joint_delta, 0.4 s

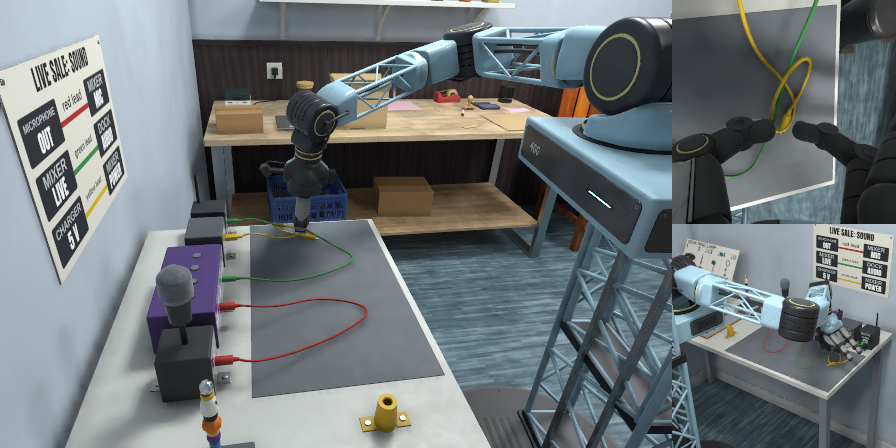R joints 80 93 74 117 68 -80 -48, 589 -289 61, 9 -17 -98, -3 -98 17, 17, tips 0 -21 158, 30 125 157, 0 19 160, -30 125 157. Torso joints 620. Base. Camera 544 669 572, -4 -88 -48, -100 2 3

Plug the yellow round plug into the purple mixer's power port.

R507539516433570474615499t500500500i500500500m500500500r500500500 T502 B500500500
